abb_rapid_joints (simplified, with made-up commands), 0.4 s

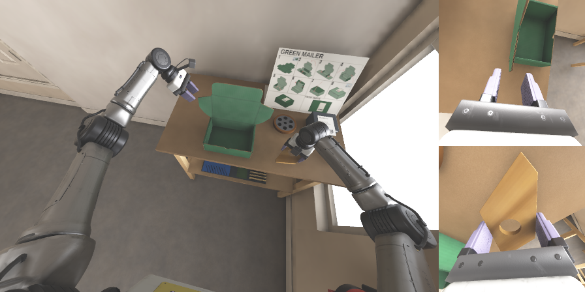R joints 53 38 -62 82 62 -89 68, 576 -273 54, 0 0 -100, -53 -85 0, 80. L joints 70 28 -53 50 96 -88 -75, 689 231 217, 0 -63 -78, -100 1 0, 40. Torso joints 382. Base. Head 12 63. Camera 222 13 691, 45 9 -89, 20 -98 0
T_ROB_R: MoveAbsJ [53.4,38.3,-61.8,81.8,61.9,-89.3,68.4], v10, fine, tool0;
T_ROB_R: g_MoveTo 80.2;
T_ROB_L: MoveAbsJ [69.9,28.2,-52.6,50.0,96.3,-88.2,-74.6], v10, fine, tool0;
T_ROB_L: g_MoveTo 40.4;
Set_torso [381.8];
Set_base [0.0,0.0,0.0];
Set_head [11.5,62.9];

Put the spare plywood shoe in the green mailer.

T_ROB_R: MoveAbsJ [55.1,38.8,-61.0,83.7,63.0,-92.1,69.3], v20, fine, tool0;
T_ROB_R: g_MoveTo 67.6;
T_ROB_L: MoveAbsJ [70.0,28.1,-52.6,49.8,96.3,-88.2,-74.7], v10, fine, tool0;
Set_base [-0.1,0.0,0.0];
Set_head [11.6,62.9];
